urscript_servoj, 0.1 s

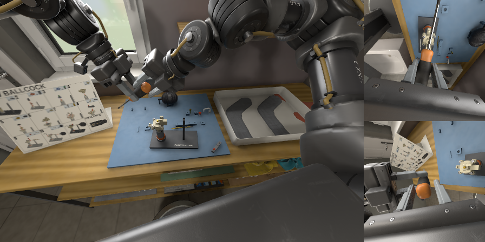R joints 114 30 -83 128 -54 -7 29, 471 2 1171, 37 68 -63, -6 -66 -75, 46. L joints 119 19 -92 96 -69 38 63, 486 32 1149, -11 -38 -92, 90 -43 7, 31. Torso joints 706. Base. Head -16 50. Camera 125 -21 1398, 62 -18 -76, -28 -96 0
servoj([1.9890, 0.5305, -1.4473, 2.2292, -0.9346, -0.1139, 0.5090]) # right
rq_move(149) # right
servoj([2.0825, 0.3335, -1.6103, 1.6786, -1.2071, 0.6590, 1.1004]) # left
rq_move(183) # left
set_torso([0.706])
set_base([0.000, 0.000, 0.0000])
set_head([-0.2800, 0.8651])

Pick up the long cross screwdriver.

servoj([1.9781, 0.5182, -1.4524, 2.2226, -0.9321, -0.1310, 0.5026]) # right
rq_move(253) # left
set_base([0.000, 0.000, 0.0002])
